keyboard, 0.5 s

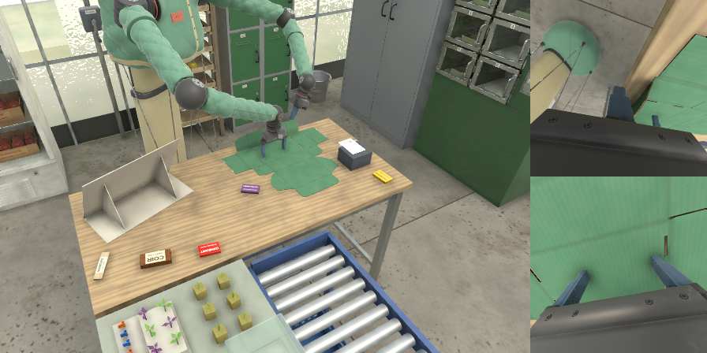R 42 1120 1584, 0 100 0, -85 0 -52, 109. L 145 1081 1842, -37 90 -24, 53 0 -85, 0. Base. Camera 1135, 0 63 78, 100 0 0

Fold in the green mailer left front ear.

L> d2 f1 w1
